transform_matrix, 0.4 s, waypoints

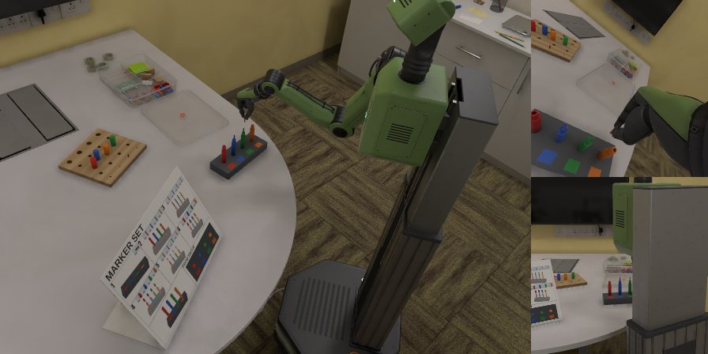R 538 -299 163, 0 0 -100, 87 -49 0, 0, tips 15 38 124, 16 53 125, 7 45 63, -10 43 56. Base. Camera 208 1082 1247, 11 -70 -70, -97 -24 8
matrix: 0.486 0.874 -0.001 0.538 0.874 -0.486 0.001 -0.299 0.001 -0.001 -1.000 0.163; gripper: 0.000; thumb: 0.015 0.038 0.124; index: 0.016 0.053 0.125; middle: 0.007 0.045 0.063; ring: -0.010 0.043 0.056
base: 0.000 0.000 0.000

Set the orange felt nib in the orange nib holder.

matrix: 0.485 0.875 -0.004 0.541 0.875 -0.485 0.001 -0.298 -0.001 -0.004 -1.000 0.161; thumb: 0.015 0.046 0.122; index: 0.017 0.045 0.122; middle: 0.007 0.044 0.063
base: -0.022 0.000 -0.035
